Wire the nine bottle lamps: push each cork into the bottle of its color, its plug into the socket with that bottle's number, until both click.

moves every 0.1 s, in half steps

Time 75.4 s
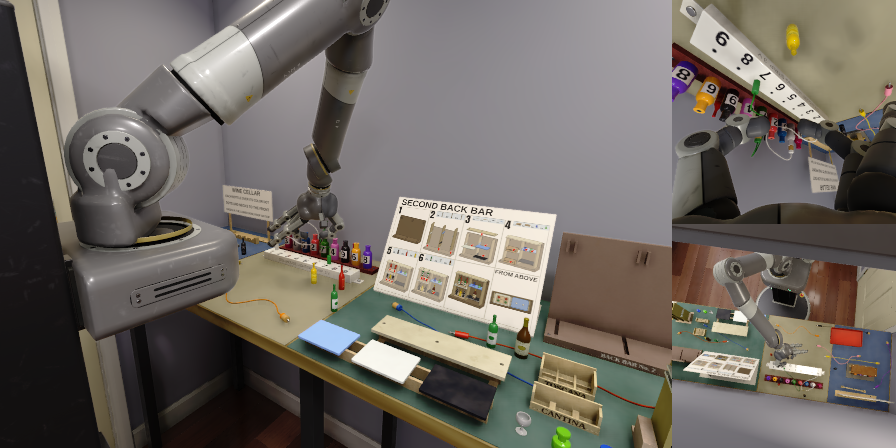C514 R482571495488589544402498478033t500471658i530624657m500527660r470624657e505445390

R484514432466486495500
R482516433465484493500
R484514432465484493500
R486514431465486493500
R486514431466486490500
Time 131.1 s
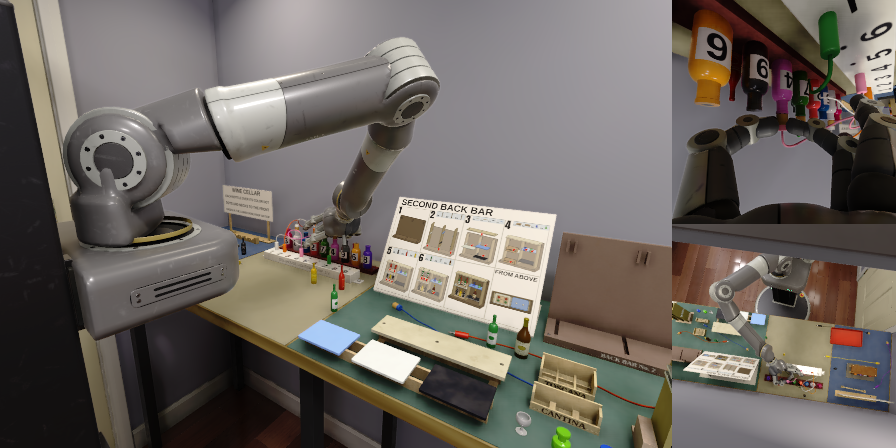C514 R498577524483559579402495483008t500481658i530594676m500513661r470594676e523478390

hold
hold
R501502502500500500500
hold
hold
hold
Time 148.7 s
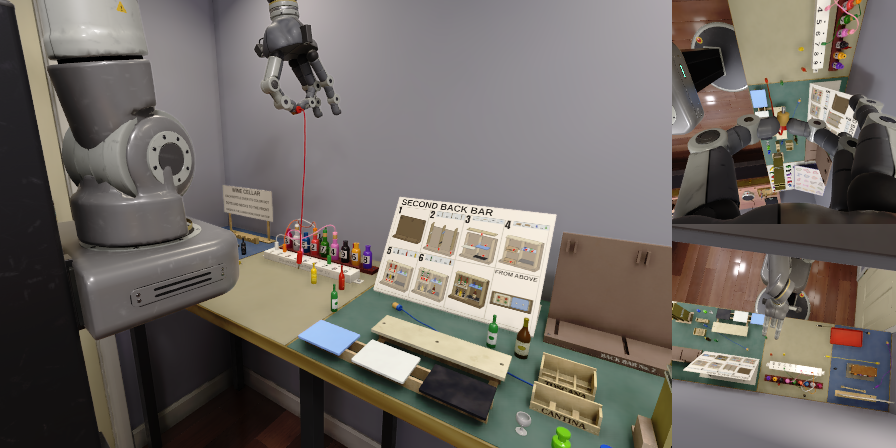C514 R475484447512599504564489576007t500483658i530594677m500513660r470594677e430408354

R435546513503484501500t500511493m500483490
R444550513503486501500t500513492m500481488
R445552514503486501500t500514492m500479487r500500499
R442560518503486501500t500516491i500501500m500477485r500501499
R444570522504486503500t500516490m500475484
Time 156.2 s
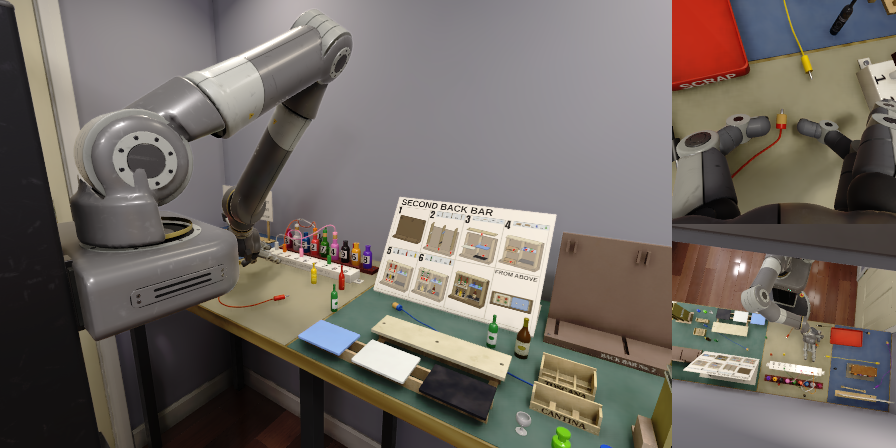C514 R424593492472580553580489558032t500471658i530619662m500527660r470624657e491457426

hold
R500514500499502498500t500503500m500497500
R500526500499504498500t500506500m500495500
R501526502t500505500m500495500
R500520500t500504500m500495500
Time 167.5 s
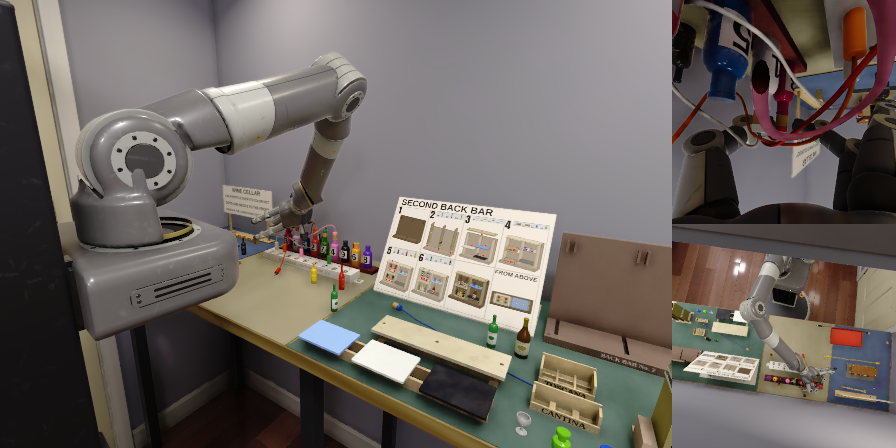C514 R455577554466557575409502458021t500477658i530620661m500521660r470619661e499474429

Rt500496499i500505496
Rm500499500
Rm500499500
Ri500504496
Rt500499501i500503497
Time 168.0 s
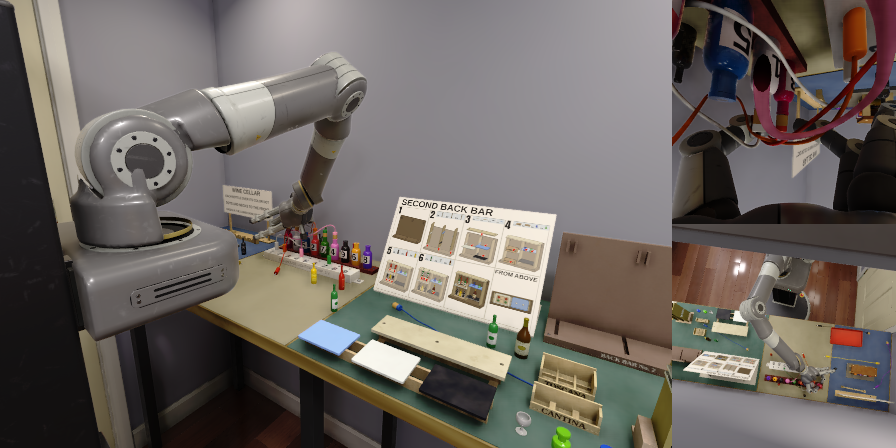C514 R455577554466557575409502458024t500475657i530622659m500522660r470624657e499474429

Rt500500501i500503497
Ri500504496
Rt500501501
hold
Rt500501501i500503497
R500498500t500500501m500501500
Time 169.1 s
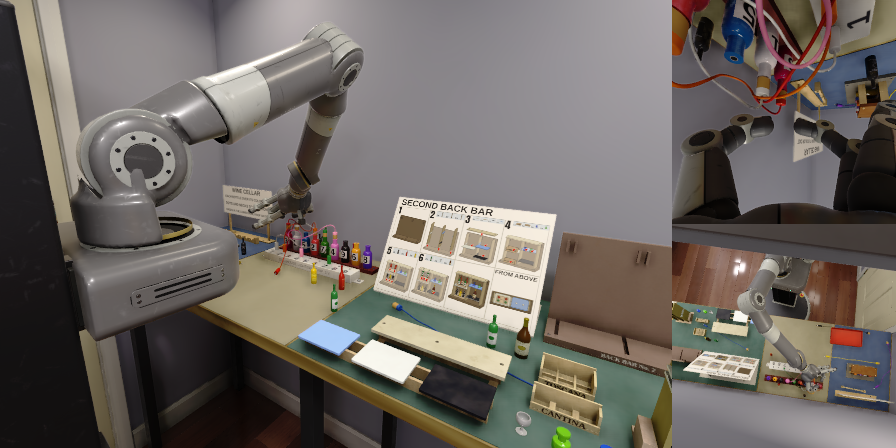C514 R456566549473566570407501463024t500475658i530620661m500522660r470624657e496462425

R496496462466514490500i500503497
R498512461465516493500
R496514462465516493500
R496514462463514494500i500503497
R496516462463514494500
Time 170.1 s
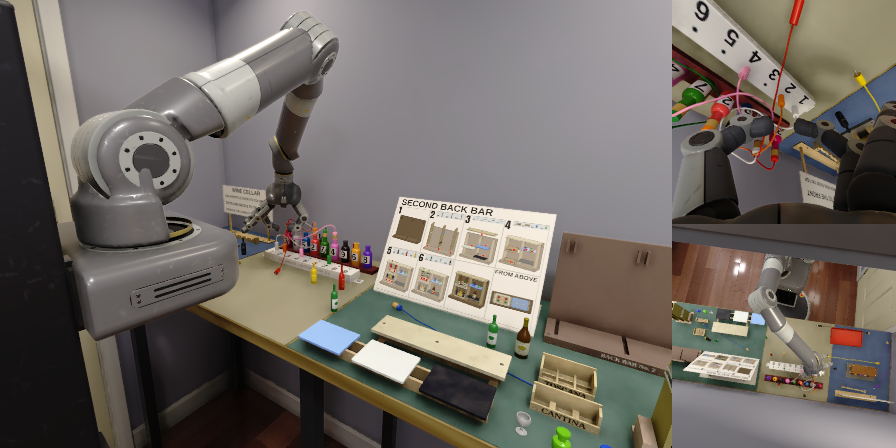C514 R455573527493597521401495490024t500475658i530624658m500522660r470624657e485456431

R498516461462514501500
R498516461462514501500
R496516462463514503500
R496516462463512503500
R498516461462512505500
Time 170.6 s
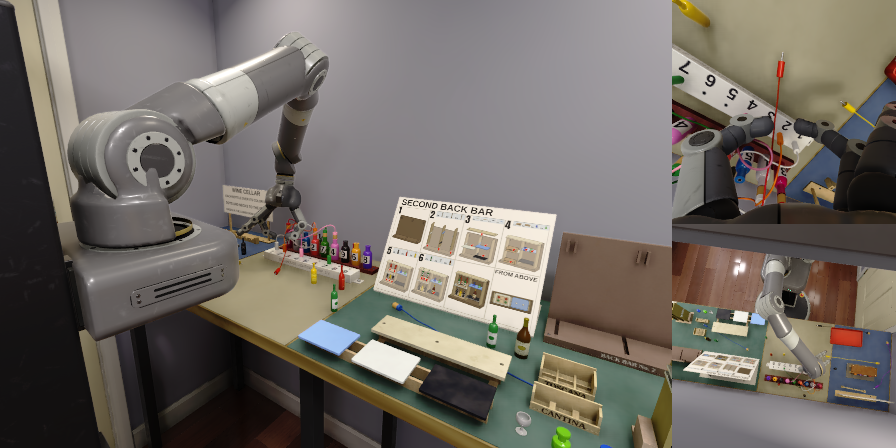C514 R454578514491598485401492506024t500475658i530625657m500522660r470624657e480463439

R499516462463512507500
R498516461463512507500e492550529
R498518461463512507500
R496520462464512509500
R499534462467512510500
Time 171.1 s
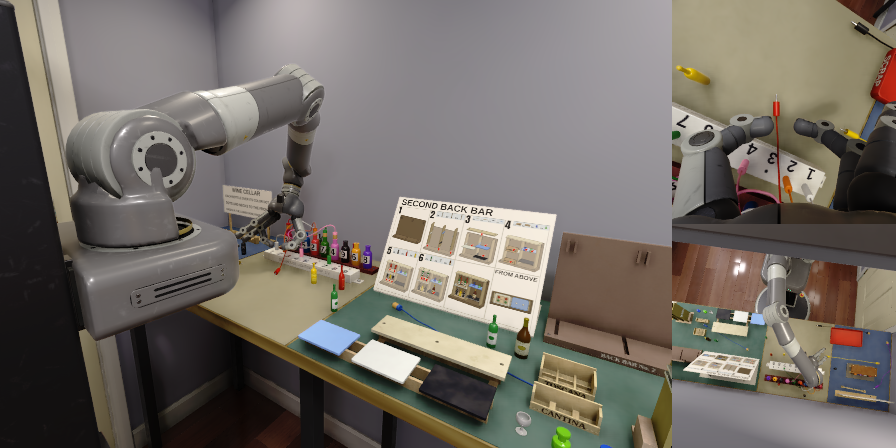C514 R453582503479587455403488522024t500475658i530625657m500522660r470624657e477476446

R498548465469510509500
R499552476480506505500
R500548491492502502500
R501528497
hold
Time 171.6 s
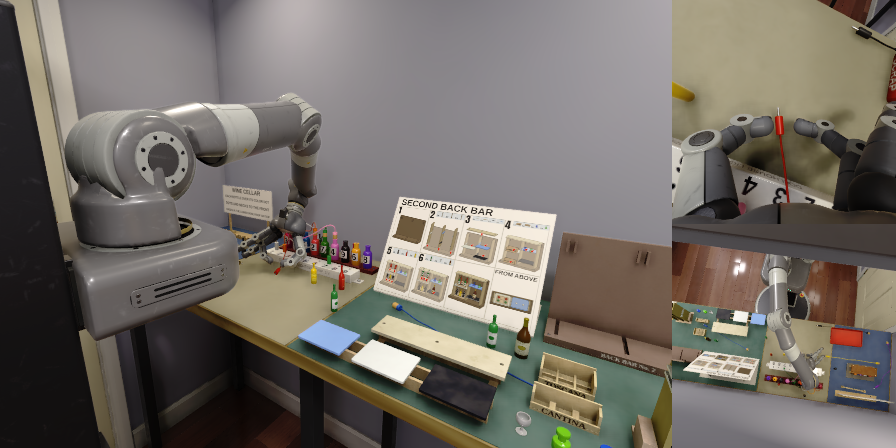C514 R453593499474580445405488527024t500475658i530625657m500522660r470624657e475490451

hold
hold
R501510502502504499500t500505500m500495500
R502522504502506499500
R501526502503506501500t500505500m500495500
R501520502t500504500m500495500
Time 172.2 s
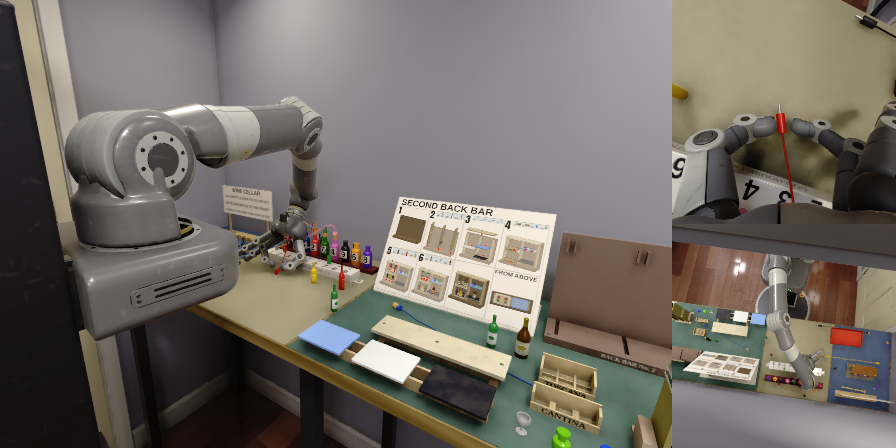C514 R453597499473580447405487530016t500479658i530625657m500518660r470624657e476492450

R501510502t500503500m500495500
Rt500503500m500495500
Rt500504500m500495500
Rt500504500m500495500
Rt500505499m500495500
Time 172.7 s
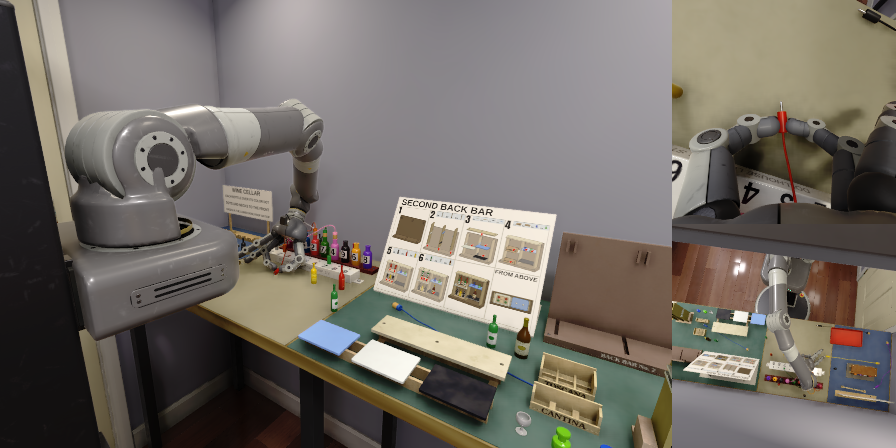C514 R453598500472581448406487530005t500483659i530625657m500512661r470624657e476493451

Rt500502498i500499500m500496498
Rt500506495i500496503m500489493r500494505
Rt500510493i500493506m500483488r500493506
Rt500511492i500492506m500482487r500493506
Rt500511494i500494505m500483490r500492506
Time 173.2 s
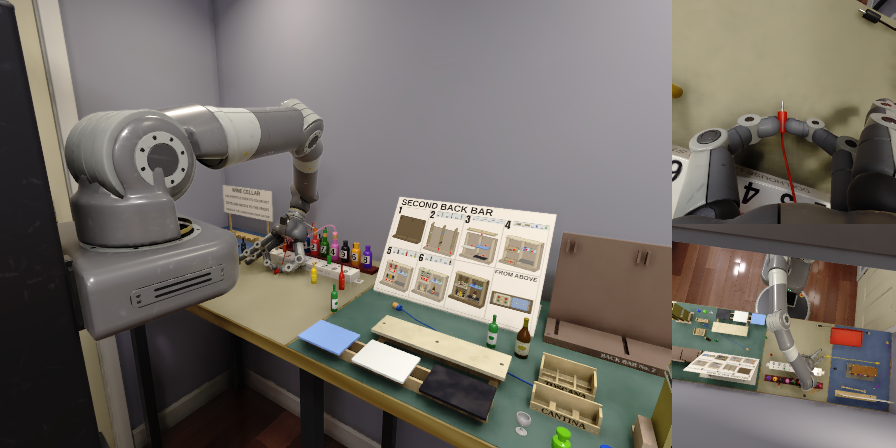C514 R453598500472581448406487530005t500483659i530615665m500511660r470618662e476493451

Rt500508496i500494504m500489494r500492506
Rt500507496i500497502r500492506
R500496500t500509495m500487493r500492505
R502480499t500510494i500496502m500485491r500492505
R502464499501498497500t500511493i500497502m500483490r500492505
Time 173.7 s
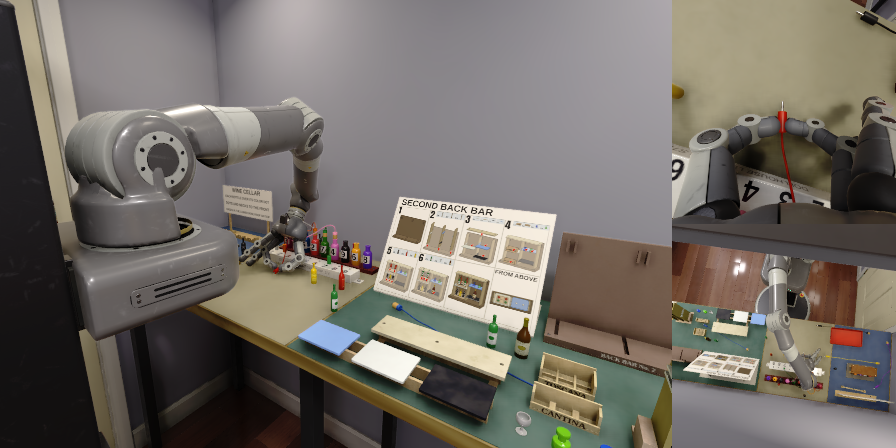C514 R453597500472581448406487530005t500483659i530608670m500511661r470609669e477491450

R504456504511492495500t500510494i500497502m500485491r500492505
R506458508519488493500t500507496i500496502m500489494r500492505
R510468511523484493500t500508495i500498501
R513482512527482491500e518448473
R512490514529482492500t500507496i500498501r500499500
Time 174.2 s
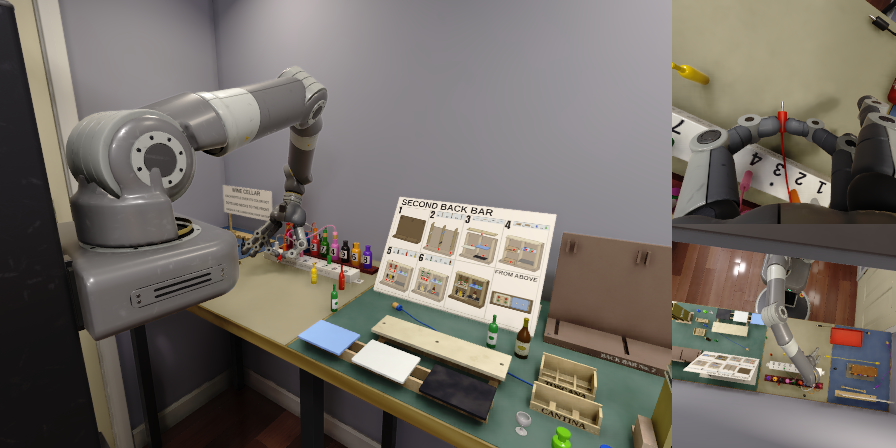C514 R456588502484590461402489516005t500483659i530603673m500511661r470599675e480476445

R512490514529482495500t500508495m500488493
R511490512530480496500t500509494m500486492
R511492512530480496500t500508495i500498501m500488493r500497501
R511490512530482498500i500498501
R512490514531482500500t500507496i500498501m500489494r500496501
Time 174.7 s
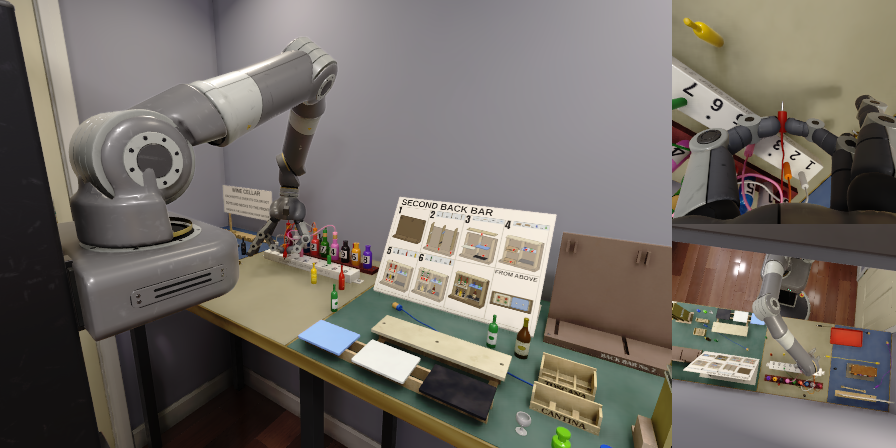C514 R459586507493599486400492495005t500483659i530600674m500511661r470597675e485464436

R513492513530482501500t500509495m500487493
R513492512530480501500t500510494m500485491
R511492512530480503500t500509495i500498500m500487493
R511492512530480505500t500508495m500488493
R513492512530480505500i500498501
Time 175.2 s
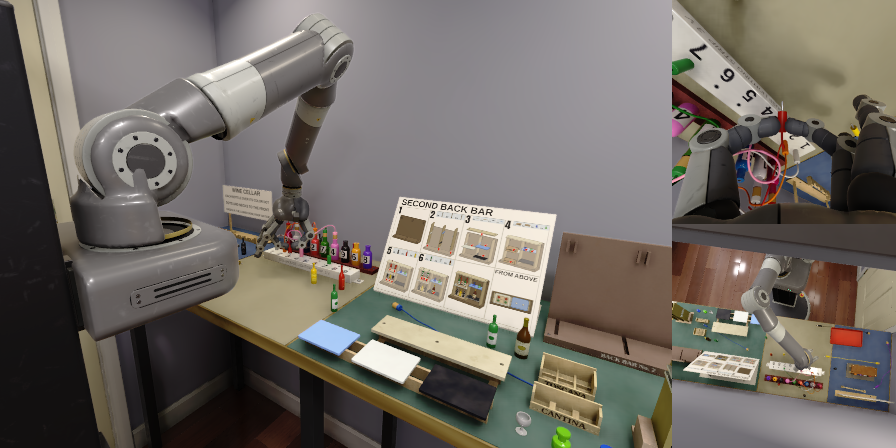C514 R462584511491599512403494474005t500483659i530597675m500511661r470594676e493458425

R513492512528480506500i500497501
R511492512529480508500t500509495m500486492
R512492514530482510500t500510494m500484491
R512494514528480511500t500512493m500482489
R508496516526480512500t500513492m500481488
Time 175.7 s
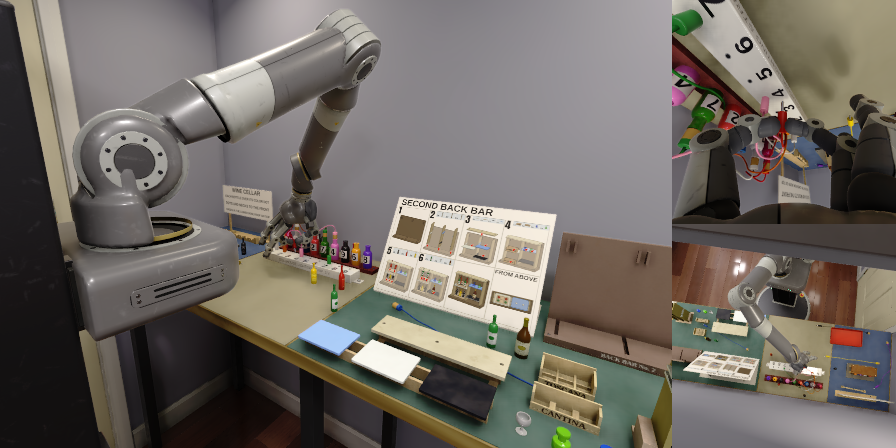C514 R465581515479591535411497455004t500483659i530594676m500511661r470594676e505462414

R502502526523482511500t500514491m500479486
R494510532521486510500t500515491m500478486
R489514532t500513492m500481488
R486514525504498503500t500510494i500498501m500486492r500498501
R489508514t500508496m500488494
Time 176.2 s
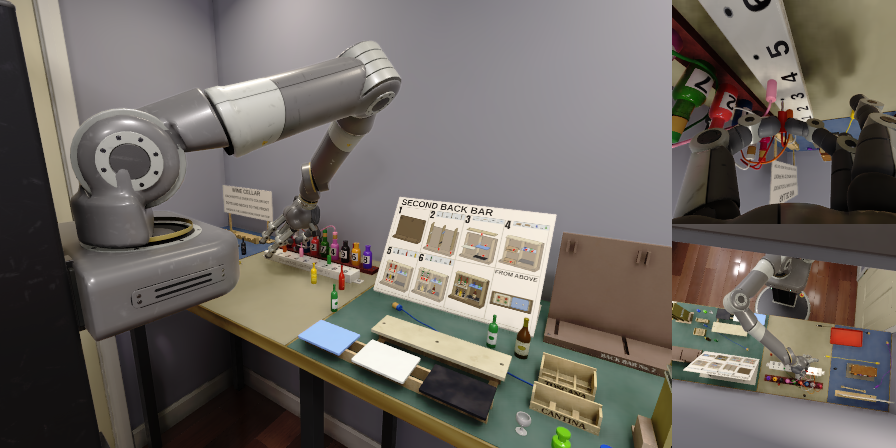C514 R464583523469584545416498446004t500483659i530594676m500511661r470594676e512474412

R497504504i500499500r500499501
R502500499502500499500t500508495i500501500r500501500
hold
hold
hold
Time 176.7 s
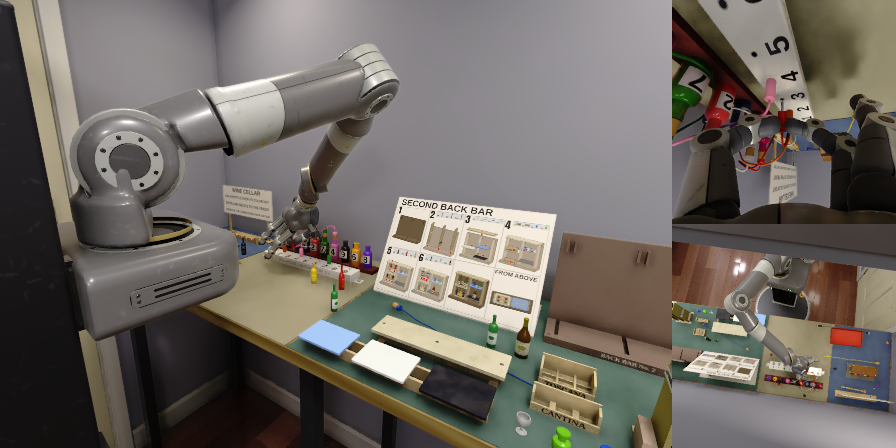C514 R463584524469584545416499446004t500483659i530594677m500511661r470594677e511474413

R500504500507500505500
R500508500515500512500
R502508499518500513500t500509495m500487493
R502508499517500512500
R500508500511500508500t500508495m500488493
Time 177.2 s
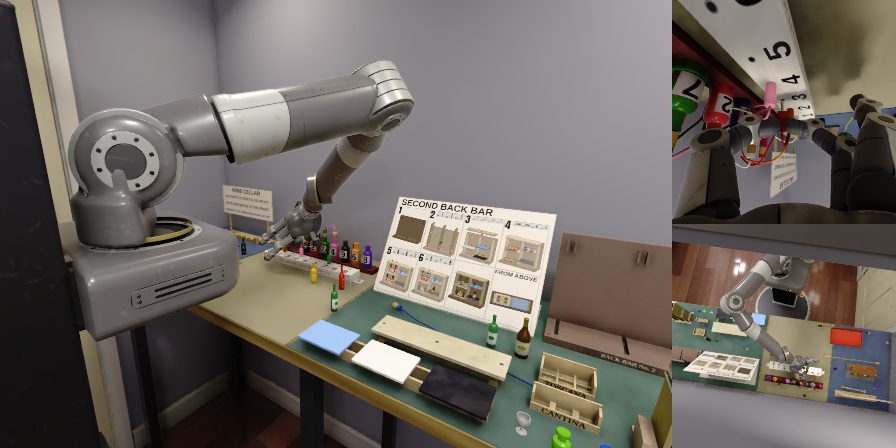C514 R463585524462575555416498445004t500483659i530594677m500511661r470594677e518483407

R500508500
R500508500
R500510500
R499512498t500509495m500487493
R500512500t500510494m500485491
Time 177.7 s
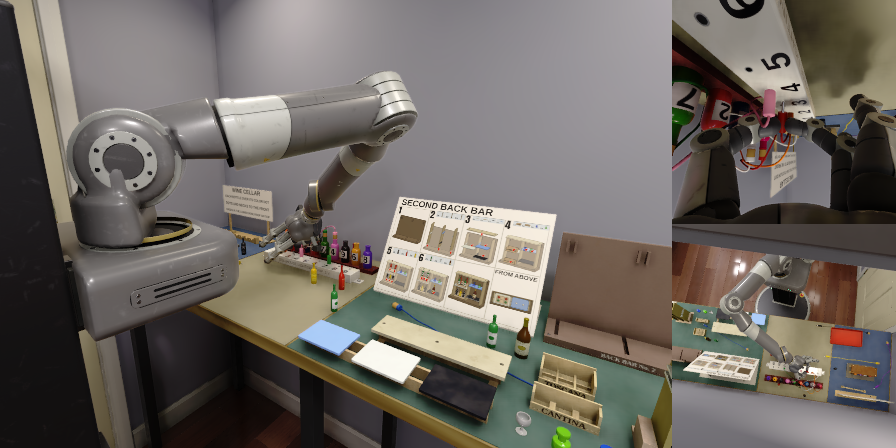C514 R463588524461573556416497445004t500484659i530594677m500511661r470594677e519486406

Rt500508495m500488493
R500502500t500506497
Rt500506497m500491495
Rt500508496m500489494
Rt500509495m500487492
Rt500510494m500485491
Rt500511494m500484490
R500498500496500497500t500508495i500505497m500488492r500505498
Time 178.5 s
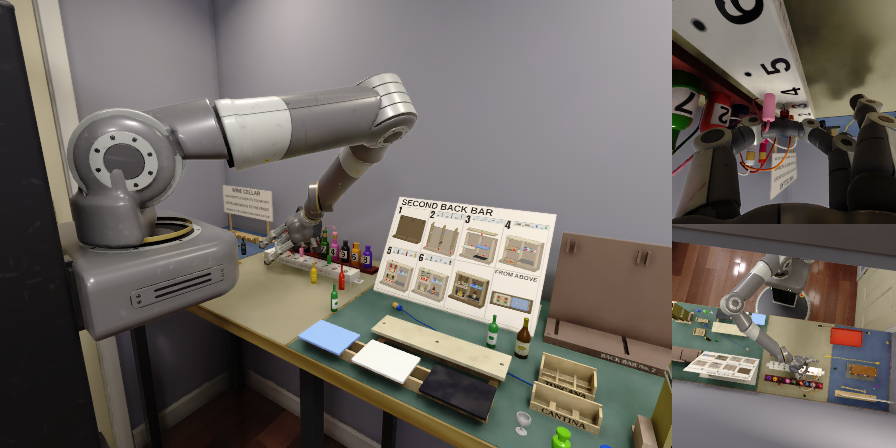C514 R463589524461574556416497445000t500488657i530594677m500505658r470594676e519487406

R498492501489500492500t500498499i500517491m500502498r500516491
R496486502481498485500t500489501i500524486m500514501r500522487
R495484503475498481500t500486502i500521486m500517502r500521487
R496484504471498479500t500488502i500513490r500518487
R496488504470498477500t500494501i500506495
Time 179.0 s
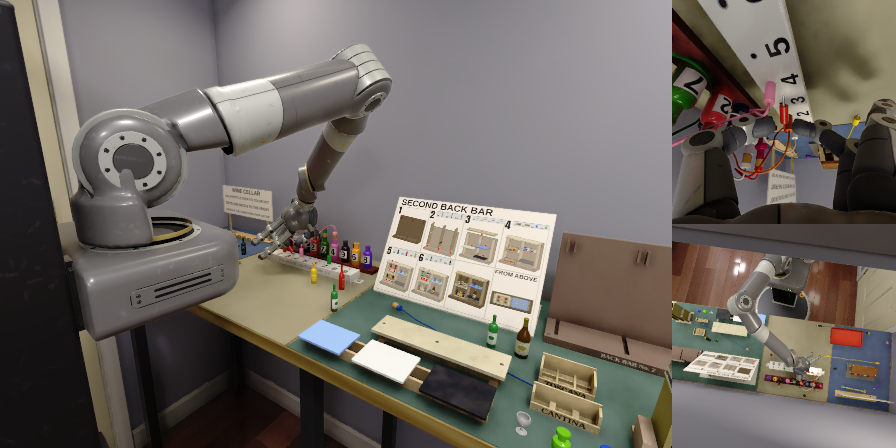C514 R462586524473588538417499444022t500476658i530617663m500521660r470622660e509473417

R496490504470498477500i500507493
R495494503468498476500i500508493
R495496503468498476500i500505496
R496498504470500475500i500505496
R497498504470500475500i500502498
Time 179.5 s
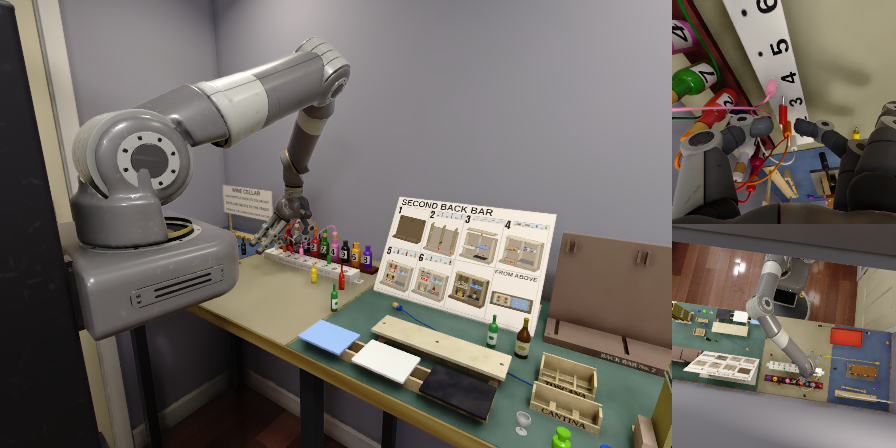C514 R462585525494599511418501443024t500475658i530625657m500523660r470623658e490466433

R495496503470500475500
R495498503470500477500
R495498503472498476500i500502498
R496498502477498480500
R496500502483500484500
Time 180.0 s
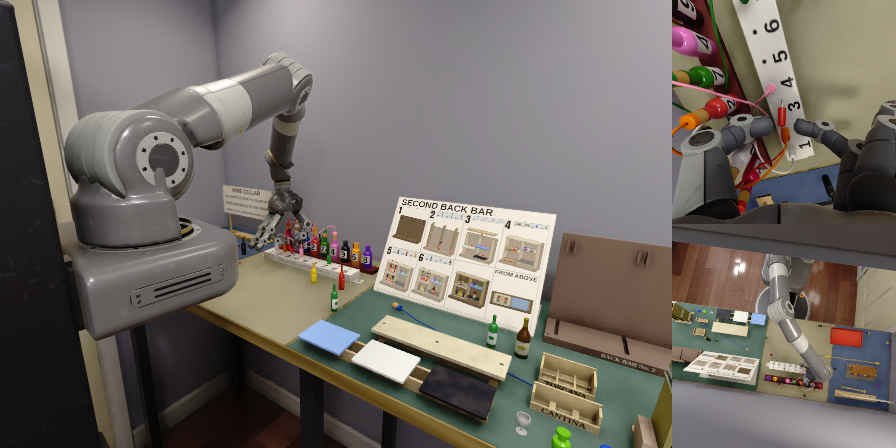C514 R461584525513598487419503442024t500475658i530623659m500523660r470623658e471470447

R500502500490500489500
R500500500
hold
hold
R500514500501500502500t500502500i500502498m500498500
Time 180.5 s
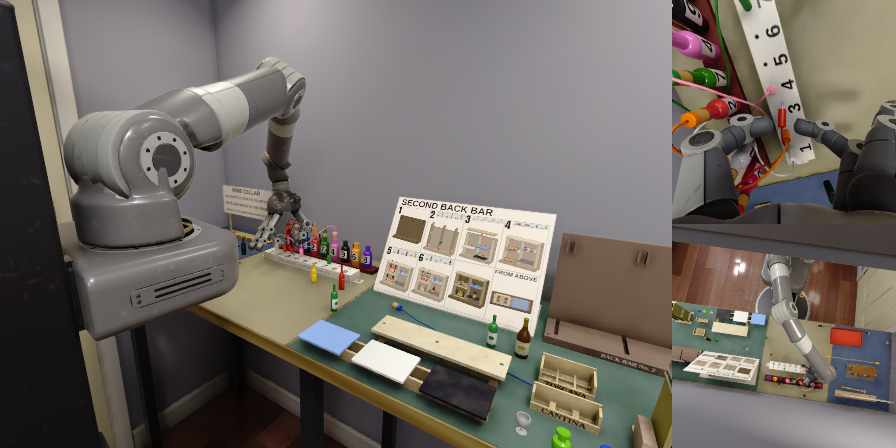C514 R461584525516597484419504442024t500475658i530623659m500523660r470623658e467472449

R500528500t500505500m500495500
R503530501501502502500
R501522502t500505500m500495500
R500510500503500501500m500495500
Rt500503500m500495500
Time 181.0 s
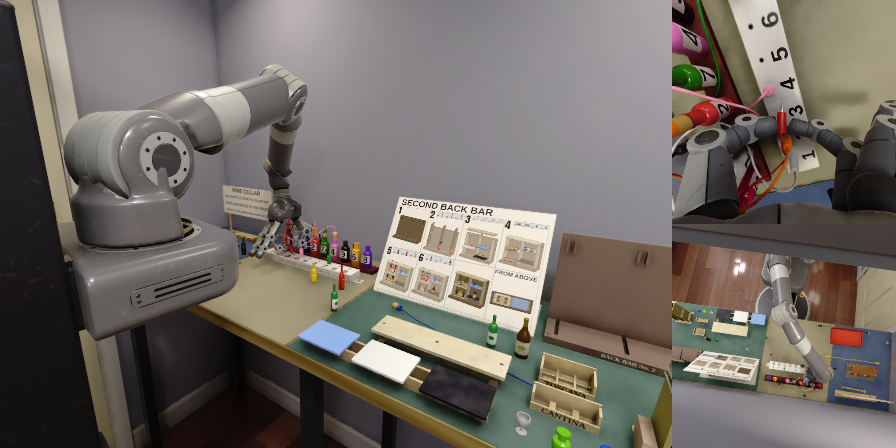C514 R461590525515598485418503442012t500480658i530622660m500516660r470623658e468475450

Rt500504499m500495500
Rt500504499m500495500
Rt500504499m500495500
Rt500501500m500498500
Rt500503498i500501499m500494496r500499500
